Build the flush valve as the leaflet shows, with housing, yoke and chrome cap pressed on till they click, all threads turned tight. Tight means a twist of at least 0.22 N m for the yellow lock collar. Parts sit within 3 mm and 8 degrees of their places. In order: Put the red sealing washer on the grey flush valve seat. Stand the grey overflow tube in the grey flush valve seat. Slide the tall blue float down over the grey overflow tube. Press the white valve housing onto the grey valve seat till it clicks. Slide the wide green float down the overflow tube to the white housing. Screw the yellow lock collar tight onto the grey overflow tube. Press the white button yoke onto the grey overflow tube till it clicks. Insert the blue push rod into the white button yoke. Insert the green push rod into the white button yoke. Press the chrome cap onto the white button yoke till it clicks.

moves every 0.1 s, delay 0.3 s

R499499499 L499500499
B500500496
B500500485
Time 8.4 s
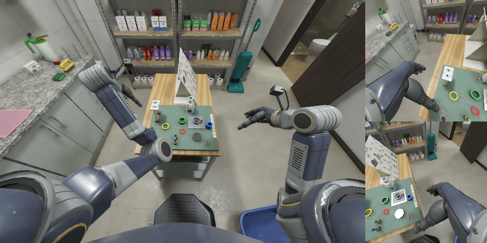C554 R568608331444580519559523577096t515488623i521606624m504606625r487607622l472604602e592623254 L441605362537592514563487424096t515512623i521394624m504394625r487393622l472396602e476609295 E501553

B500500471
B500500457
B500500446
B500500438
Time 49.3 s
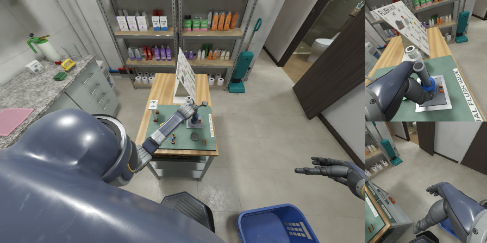C554 R607608282461580545590523536096t515488623i521606624m504606625r487607622l472604602e588623204 L520662381538592507520499402035t516481624i524431625m506431625r490457556l478458551e450630296 E532553

L498500499
hold
L497502499
L497504499t500479496
L498505499
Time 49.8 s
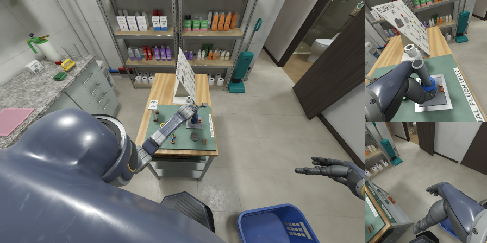C554 R607608282461580545590523536096t515488623i521606624m504606625r487607622l472604602e588623204 L520663382538592507520499402035t517481625i524431625m506431625r490457556l478458551e450630296 E532553

L498505500
L498505500
L498503499
hold
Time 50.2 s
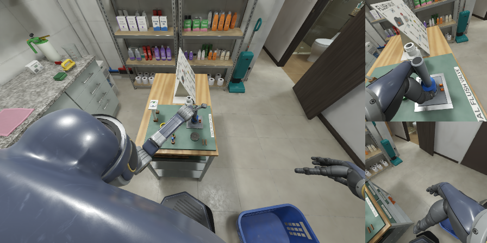C554 R607608282461580545590523536096t515488623i521606624m504606625r487607622l472604602e588623204 L520665382538592507520499402035t516481625i524431625m506431625r490457556l478458551e450630295 E532553

hold
Lt501484497i498508499m500507498
L498499500t500495499i499503499m500502499
L498498500t500501500i500499500m500499500
L498497499t500502500i501498500m500498500
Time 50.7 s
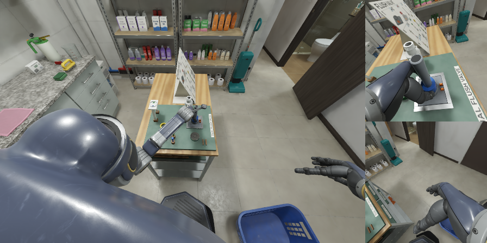C554 R607608282461580545590523536096t515488623i521606624m504606625r487607622l472604602e588623204 L520666381538592507520499402035t516481625i524431625m506431625r490457556l478458551e450631295 E532553

L498494499t500503500i500497500m500497500
L497490499499499500500t500504500i500496500m500496500
L493479498499498501500t500509500i500488500m500488500r500501502l500501501e498495513
L488468497499496503500i500488500m500488500r500502506l501502505
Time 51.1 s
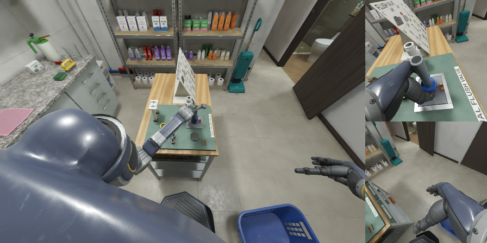C554 R607608282461580545590523536096t515488623i521606624m504606625r487607622l472604602e588623204 L520664381538592507520499402039t516483625i524428626m506429625r490457556l478458551e450630295 E532553

L483460497499494504500t499504500r500501504l500501504
L482456497498492504500
L482457499498491505500r500500502l500500502
L483461504498491505500e503482535
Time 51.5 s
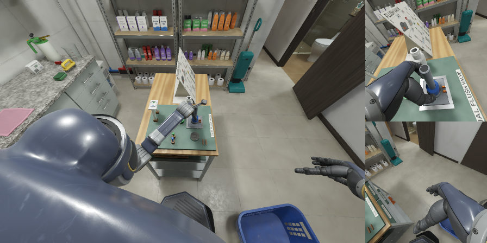C554 R607608282461580545590523536096t515488623i521606624m504606625r487607622l472604602e588623204 L516653381535593508525499403060t516491625i524416626m506417626r490459560l478460555e449629299 E532553

L489472517497490506500r500500502
L494484530497488507500r500500502l501500502
L500493535497486507500r500500502
L502498535496485508500r500500502
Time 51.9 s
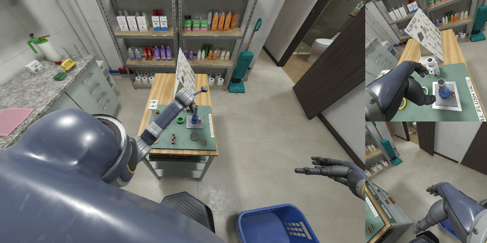C554 R607608282461580545590523536096t515488623i521606624m504606625r487607622l472604602e588623204 L510637381528595510537498407061t515492625i524415626m506415625r490459562l478460557e449625307 E532553

L502499531495486507500l500500501
L501499526495486506500r500501501l500501501
L501501523495486507500
L501503521496486507500
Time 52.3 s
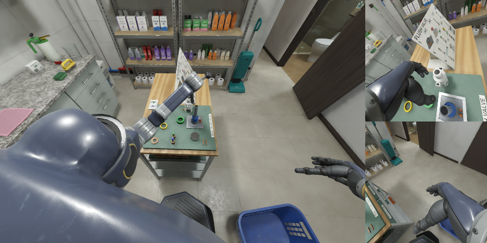C554 R607608282461580545590523536096t515488623i521606624m504606625r487607622l472604602e588623203 L509632398513599508558499418061t515492625i524415626m506415625r490459565l479460559e460609326 E532553

L500508516497489505500
L499514511498492503500
L497515506499496502500
L497511501
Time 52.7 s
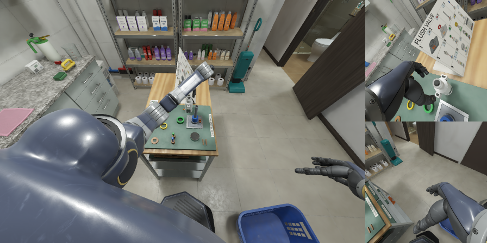C554 R607608282461580545590523536096t515488623i521606624m504606625r487607622l472604602e588623203 L510633407503600502572499431061t515492625i524415626m506415625r490460566l478461560e471600333 E532553

L497506498500500500500
hold
L498500499
hold
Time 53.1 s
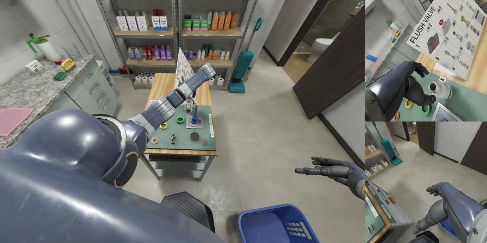C554 R607608282461580545590523536096t515488623i521606624m504606625r487607622l472604602e587623203 L510638410500600500577500436061t515492625i524415626m506415625r490460566l478461560e476596334 E532553

L498501499t500498500i500504500m500504500
L498504499t500497500m500505500
L499508499i500504500m500505500
L499514499t500497500i500505500m500505500
L498519499i500505500m500505500
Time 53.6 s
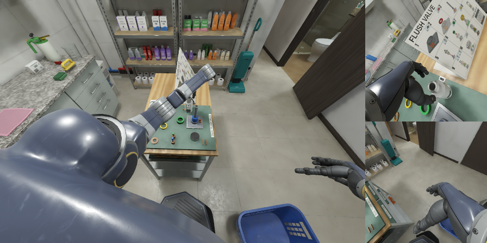C554 R607608282461580545590523536096t515488623i521606624m504606625r487607622l472604602e588623203 L510640410500600500577500436057t515490625i524418626m506419625r490460566l478461560e477596334 E532553

L498519499t500497500i500505500m500505500
L498516498t500497500i500506500m500505500
L498511498t500496500i500506500m500505500
L498505498t500495500i500506500m500505500
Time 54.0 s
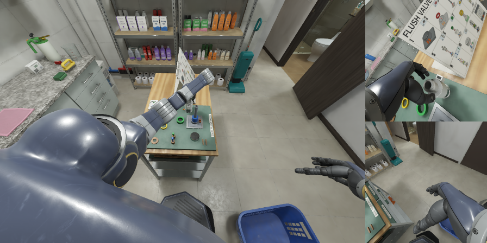C554 R607608282461580545590523536096t515488623i521606624m504606625r487607622l472604602e588623203 L511647411500600500577500436048t515487625i524424626m506425625r490460566l478461560e478597333 E532553

L498501498t500495500i500506500m500505500
Lt500494500i500506500m500505500
Lt500494500i500506500m500505500
Lt500493500i500506500m500506500
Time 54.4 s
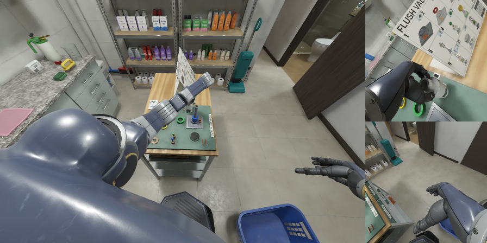C554 R607608282461580545590523536096t515488623i521606624m504606625r487607622l472604602e588623203 L511650410500600500577500436036t515482625i524431626m506431625r490460566l478461560e478598332 E532553

Lt500496499i499502499m500501499
Lt501484496i498507498m500506497r500500499l501499499
Lt502471491i498512495m500512494r500500497l501500497
Lt503464487i497518494m499517493l501500497
Lr500500497l501500497
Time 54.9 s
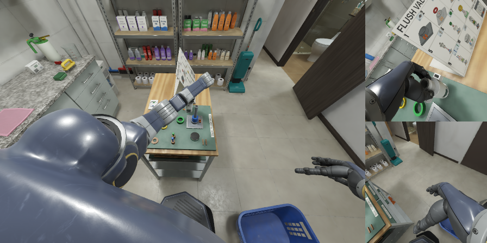C554 R607608282461580545590523536096t515488623i521606624m504606625r487607622l472604602e588623203 L511650410500600500577500436029t515479625i524436626m506434626r490460566l478461560e479598332 E532553

Li497518493m499518492r500500497l501499497
Li498519493
L497500497r500500497l500500498
Ll500500498
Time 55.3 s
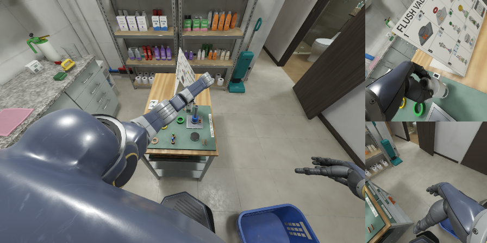C554 R607608282461580545590523536096t515488623i521606624m504606625r487607622l472604602e588623203 L511650410500600500577500436026t515476624i523436626m505435625r490460563l479461556e478598332 E532553

Lr500499497l500500498
hold
hold
L498496498500501499500r500499499l500499499
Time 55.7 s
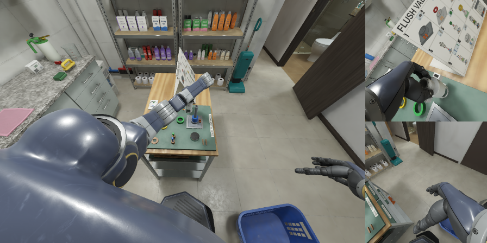C554 R607608282461580545590523536096t515488623i521606624m504606625r487607622l472604602e588623203 L510651410500600500577500436026t515476624i525436625m505435625r490460559l479460553e478598332 E532553

L498492498500502499500
L499487497500506500500e496496503
L500484495500511500500t504466487r499499499l500499499
L499483494500514500500
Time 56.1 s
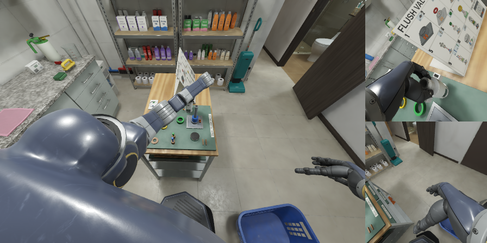C554 R607608282461580545590523536096t515488623i521606624m504606625r487607622l472604602e588623203 L510649410500600500576500435026t515476624i525436625m505435625r490458557l478459552e477599332 E532553

L499484493500517500500
L500485493500518500500
L500486493500518500500
L500485493500518500500
